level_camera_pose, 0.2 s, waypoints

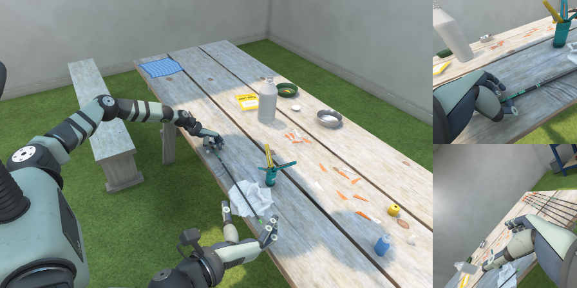R 48 461 340, 21 -1 98, 95 25 -20, 81, tips 13 -10 103, 18 89 104, 3 90 105, -11 90 102. L -25 801 903, 27 83 -50, -89 1 -46, 14, tips 14 -21 90, 14 -58 92, 5 -37 62, -8 -34 57. Camera 1571, -2 64 77, 100 3 0
R512615335521499598595525480081t500500500i500500500m500500500r500500500 L494700476527583450411501454014t500500500i500500500m500500500r500500500

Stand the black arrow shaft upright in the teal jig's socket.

L494701476526582448410501456014r500500498
